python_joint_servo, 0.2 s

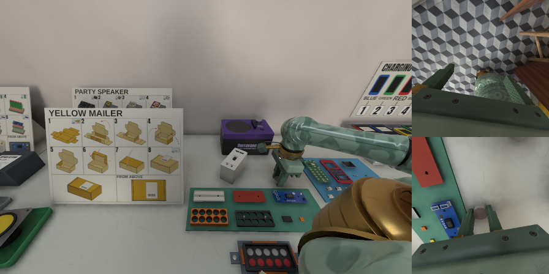R joints 111 119 -105 128 114 -102 -5, 269 -505 835, 1 0 -100, 73 -68 0, 27. L joints 46 66 -71 113 78 -81 83, 380 327 640, 0 -1 -100, 17 -99 1, 110. Torso joints 217. Base. Head -44 34. Camera 184 -61 1269, 60 -58 -56, -69 -72 0
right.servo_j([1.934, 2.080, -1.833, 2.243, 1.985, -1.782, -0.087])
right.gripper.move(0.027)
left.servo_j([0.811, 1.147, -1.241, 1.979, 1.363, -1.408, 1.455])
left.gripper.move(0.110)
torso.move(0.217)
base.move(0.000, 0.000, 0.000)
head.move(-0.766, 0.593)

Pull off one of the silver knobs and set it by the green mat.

right.servo_j([1.933, 2.078, -1.832, 2.243, 1.985, -1.782, -0.085])
right.gripper.move(0.000)
